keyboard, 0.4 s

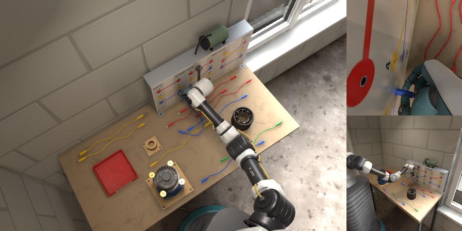R -30 1317 673, -85 51 11, 52 82 25, 0, tips 14 37 106, 18 57 109, 7 45 63, -10 43 56, -22 42 51. Base. Camera 1418, -4 92 39, 100 5 0

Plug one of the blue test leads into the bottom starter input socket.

> z13 thumb -4 -35 19 index -9 37 20 middle 0 -1 10 ring 0 -2 6 little 1 -2 7
